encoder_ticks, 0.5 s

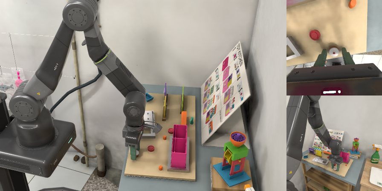R joints -13 40 104 1 37 9, 449 26 33, 0 0 -100, 6 -100 0, 44. Torso joints 474. Base. Camera 803 -1018 1090, -24 78 -58, 95 30 0
1903,2505,3231,2056,2470,2146,44,474,0,0,2048

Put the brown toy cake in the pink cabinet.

1901,2504,3233,2051,2468,2152,4,474,0,0,2048
